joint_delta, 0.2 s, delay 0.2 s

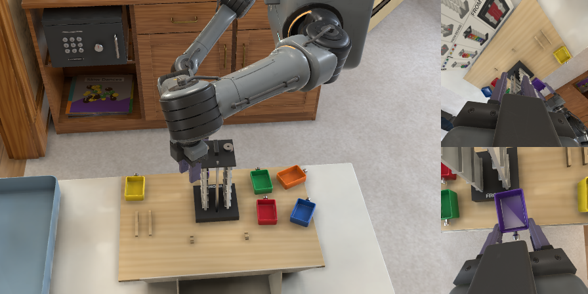R joints 14 34 -59 90 -48 -24 9, 288 -68 70, -5 50 -87, 99 10 0, 57. L joints 101 39 -129 130 -59 -14 -151, 319 194 300, 0 0 -100, 55 -83 0, 32. Torso joints 678. Base. Camera 352 1223 1449, -8 -69 -72, -100 9 1

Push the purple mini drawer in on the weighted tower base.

R417527494568601457507490 L500499500499499500501500 B500500500
